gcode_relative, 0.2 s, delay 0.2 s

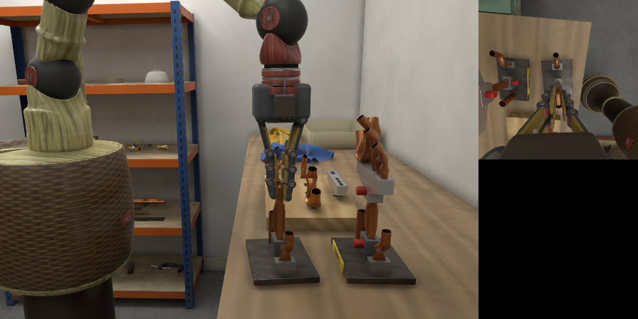R 635 -260 146, -1 0 -100, -97 -25 1, 9. Camera 691 -920 345, -18 96 -22, 98 18 -2

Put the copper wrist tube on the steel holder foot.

G91 G1 X0.0 Y0.0 Z0.0 A0.0 B0.0 C0.0 S24.4
